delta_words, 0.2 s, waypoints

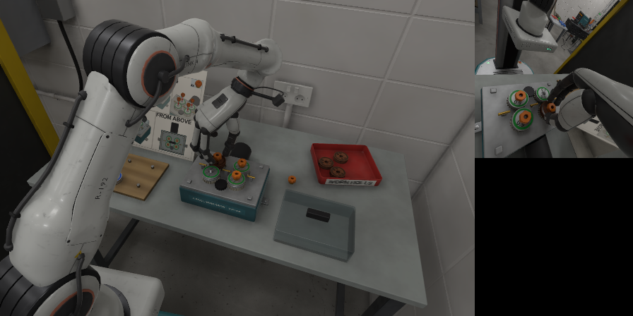R -34 576 628, 0 100 -1, -89 -1 -46, 29, tips 21 41 177, 33 91 178, 8 91 178, -14 57 94, -31 56 84. Base. Camera 699, 3 68 73, 100 -4 0

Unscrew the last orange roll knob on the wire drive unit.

R left 1 down 1 tipaway 0 open 1t500500500i500500500m500499500r500500500l500500500 B500500500
